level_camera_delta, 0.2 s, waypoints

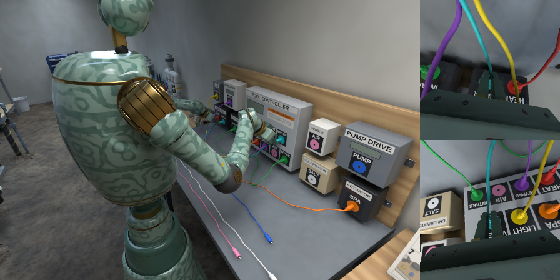R 258 494 855, 62 71 32, -46 0 89, 7. L 18 595 1309, 61 72 34, -47 -2 88, 7. Base. Camera 655, -3 48 88, 100 6 0

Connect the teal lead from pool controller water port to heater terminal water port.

R500499499500500500493 L500500499500500500493
